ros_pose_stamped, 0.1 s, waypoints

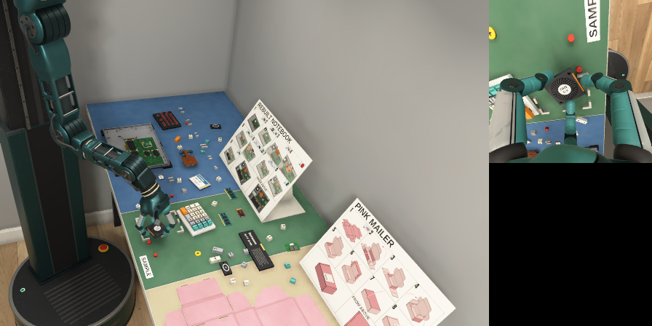R 434 120 55, 0 0 -100, -87 -49 0, 54, tips 0 -39 153, 24 14 150, -34 19 152. Base. Camera 1257 -474 1139, -51 61 -61, 69 71 14
pose: {position: {x: 0.4341, y: 0.1199, z: 0.0548}, orientation: {x: 0.863, y: -0.505, z: 0.002, w: 0.001}}
gripper: {position: 0.0535}
thumb: {thumb_x: 0.0000, thumb_y: -0.0391, thumb_z: 0.1526}
index: {index_x: 0.0235, index_y: 0.0136, index_z: 0.1499}
middle: {middle_x: -0.0337, middle_y: 0.0195, middle_z: 0.1520}
base: {forward: 0.0000, left: 0.0000, turn_left: 0.000}

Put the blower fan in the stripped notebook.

pose: {position: {x: 0.4341, y: 0.1182, z: 0.0551}, orientation: {x: 0.868, y: -0.497, z: 0.002, w: 0.001}}
gripper: {position: 0.0394}
thumb: {thumb_x: 0.0000, thumb_y: -0.0316, thumb_z: 0.1505}
index: {index_x: 0.0241, index_y: 0.0136, index_z: 0.1498}
middle: {middle_x: -0.0247, middle_y: 0.0141, middle_z: 0.1502}
base: {forward: -0.0545, left: -0.0027, turn_left: 0.109}
